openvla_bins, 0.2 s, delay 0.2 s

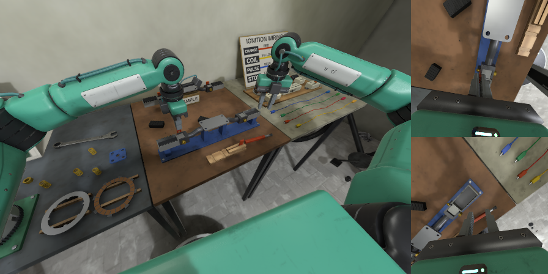R 247 -130 572, 0 69 72, 99 8 -8, 28. L -102 -43 512, -2 67 74, 45 67 -59, 4. Head -19 46. Camera 1272, 0 -69 -72

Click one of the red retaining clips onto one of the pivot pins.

128 128 128 128 128 128 64 127 133 135 124 129 127 0 128 128
